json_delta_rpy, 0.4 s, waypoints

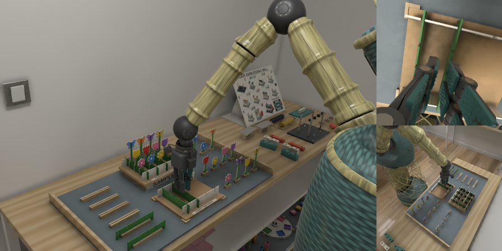R 659 -141 91, 0 1 -100, -24 -97 -1, 14. Base. Camera 53 749 833, 50 -75 -42, -82 -57 5

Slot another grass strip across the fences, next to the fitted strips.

{"arm": {"position": {"x": 13.0, "y": 76.7, "z": 2.1}, "rotation": {"roll": 0.1, "pitch": -0.2, "yaw": -28.8}, "grip": 0.21}}
